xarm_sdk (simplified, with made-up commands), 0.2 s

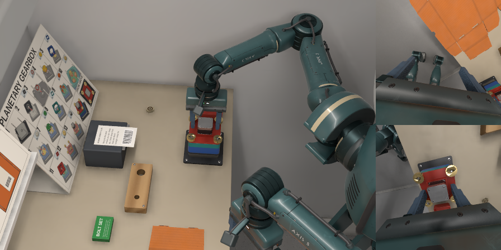R 206 -537 105, -1 0 -100, 81 -59 -1, 60. L 410 -73 246, 0 0 -100, 0 -100 0, 110. Base. Camera 877 372 1268, -39 -58 -72, -84 54 2
right.set_servo_cartesian([206.4, -536.7, 104.9, -179.7, 0.2, 53.6])
right.set_gripper_position(463)
left.set_servo_cartesian([409.8, -73.3, 246.4, -180.0, 0.0, 0.0])
left.set_gripper_position(850)
base.move(0.0, 0.0, 0.0)

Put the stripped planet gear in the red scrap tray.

right.set_servo_cartesian([208.1, -543.4, 125.6, -179.7, 0.2, 53.4])
left.set_servo_cartesian([409.9, -73.3, 246.5, -180.0, 0.0, 0.1])
base.move(0.0, -0.1, 0.0)
